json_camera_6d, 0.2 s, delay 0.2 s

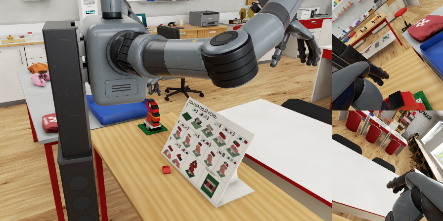R 381 -150 904, 0 91 41, 95 -12 27, 96, tips 17 -13 122, 29 106 123, 6 107 125, -18 107 121. L -82 -79 1585, 0 91 41, 78 -25 57, 95, tips 17 11 123, 29 -103 125, 6 -98 126, -13 -40 66. Base. Camera 760, 0 -91 -40
{"right": {"position": [0.381, -0.150, 0.904], "rotation": [-0.298, -0.387, 0.872, 0.955, -0.124, 0.271], "gripper": 0.096, "thumb": [0.017, -0.013, 0.122], "index": [0.029, 0.106, 0.123], "middle": [0.006, 0.107, 0.125], "ring": [-0.018, 0.107, 0.121]}, "left": {"position": [-0.082, -0.079, 1.585], "rotation": [-0.626, -0.319, 0.711, 0.779, -0.254, 0.573], "gripper": 0.095, "thumb": [0.017, 0.011, 0.123], "index": [0.029, -0.103, 0.125], "middle": [0.006, -0.098, 0.126], "ring": [-0.013, -0.040, 0.066]}, "base": [0.000, 0.000, 0.000]}

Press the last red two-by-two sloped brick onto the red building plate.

{"right": {"position": [0.381, -0.150, 0.904], "rotation": [-0.298, -0.387, 0.872, 0.955, -0.124, 0.271], "gripper": 0.096, "thumb": [0.017, -0.013, 0.122], "index": [0.029, 0.106, 0.124], "middle": [0.006, 0.107, 0.125], "ring": [-0.018, 0.107, 0.121]}, "left": {"position": [-0.079, -0.080, 1.580], "rotation": [-0.630, -0.315, 0.710, 0.777, -0.258, 0.574], "gripper": 0.087, "thumb": [0.017, 0.004, 0.124], "index": [0.028, -0.095, 0.125], "middle": [0.006, -0.095, 0.125], "ring": [-0.013, -0.040, 0.066]}, "base": [0.000, 0.000, 0.000]}
